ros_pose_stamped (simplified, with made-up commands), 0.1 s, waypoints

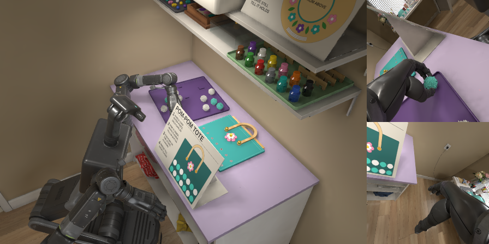R 319 -345 1044, 0 0 -100, 100 0 0, 96, tips 15 -12 123, 21 106 124, 4 106 125, -13 107 122, -28 104 102. L 339 379 849, 0 0 -100, -29 96 0, 28, tips 15 -26 124, 25 -69 125, 6 -69 125, -10 -40 58, -21 -40 52. Base. Camera 514 -955 2060, -6 73 -68, 100 6 -3
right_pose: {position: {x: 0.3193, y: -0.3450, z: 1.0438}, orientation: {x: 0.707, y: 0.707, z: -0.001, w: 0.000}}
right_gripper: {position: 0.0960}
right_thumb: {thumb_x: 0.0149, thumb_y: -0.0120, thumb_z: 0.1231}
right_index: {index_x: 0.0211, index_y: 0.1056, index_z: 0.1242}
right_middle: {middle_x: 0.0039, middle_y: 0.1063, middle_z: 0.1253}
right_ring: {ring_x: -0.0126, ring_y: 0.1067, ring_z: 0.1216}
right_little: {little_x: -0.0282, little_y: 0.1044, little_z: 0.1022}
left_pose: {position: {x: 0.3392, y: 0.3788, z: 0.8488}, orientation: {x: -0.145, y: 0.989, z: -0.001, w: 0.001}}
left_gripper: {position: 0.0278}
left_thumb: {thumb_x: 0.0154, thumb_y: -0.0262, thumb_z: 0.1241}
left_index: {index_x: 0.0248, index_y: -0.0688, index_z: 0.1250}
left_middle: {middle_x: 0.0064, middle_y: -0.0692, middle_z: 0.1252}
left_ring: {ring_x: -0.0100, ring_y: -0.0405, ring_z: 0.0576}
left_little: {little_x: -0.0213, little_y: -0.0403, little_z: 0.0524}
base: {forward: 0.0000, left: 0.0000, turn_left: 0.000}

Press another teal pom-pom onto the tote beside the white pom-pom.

right_pose: {position: {x: 0.3198, y: -0.3453, z: 1.0436}, orientation: {x: 0.707, y: 0.707, z: 0.000, w: -0.001}}
left_pose: {position: {x: 0.3502, y: 0.3695, z: 0.8792}, orientation: {x: -0.145, y: 0.989, z: -0.001, w: 0.001}}
left_gripper: {position: 0.0137}
left_thumb: {thumb_x: 0.0184, thumb_y: -0.0582, thumb_z: 0.1121}
left_index: {index_x: 0.0218, index_y: -0.0518, index_z: 0.1200}
left_middle: {middle_x: 0.0053, middle_y: -0.0516, middle_z: 0.1178}
left_ring: {ring_x: -0.0104, ring_y: -0.0409, ring_z: 0.0573}
left_little: {little_x: -0.0209, little_y: -0.0404, little_z: 0.0520}
base: {forward: 0.0001, left: -0.0001, turn_left: 0.000}
